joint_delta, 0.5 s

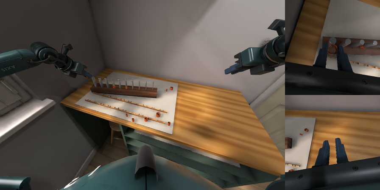R joints 126 79 -102 120 -99 76 42, 472 -349 233, 64 0 -76, 0 -100 0, 15. L joints 101 65 -97 97 -96 56 19, 584 329 136, 59 -17 -79, -27 -96 1, 21. Torso joints 265. Base. Head 1 42. Camera 112 2 418, 74 2 -67, 3 -100 0

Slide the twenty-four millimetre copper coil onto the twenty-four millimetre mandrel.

L506453474443513478490479 B500500500
